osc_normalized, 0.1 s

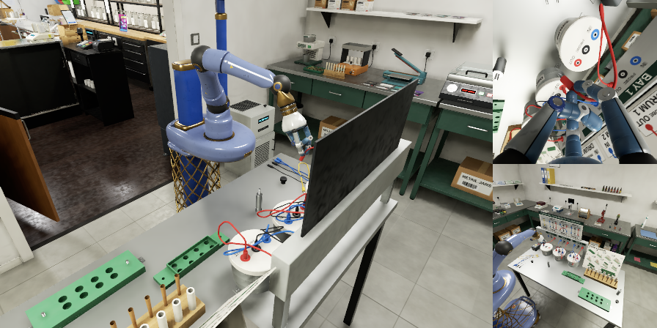R 617 -107 261, 49 1 -87, 87 0 49, 15, tips 0 28 99, 10 1 147, -8 -1 145. Base. Camera 1104 -984 794, -56 65 -51, 75 66 2

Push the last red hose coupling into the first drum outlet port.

[0.131, 0.010, -0.028, 0.012, -0.086, -0.006, 1.00, 0.000, 0.000, 0.000, 0.000, 0.000, 0.000, 0.000, 0.000, 0.000, 0.000, 0.000, 0.000]
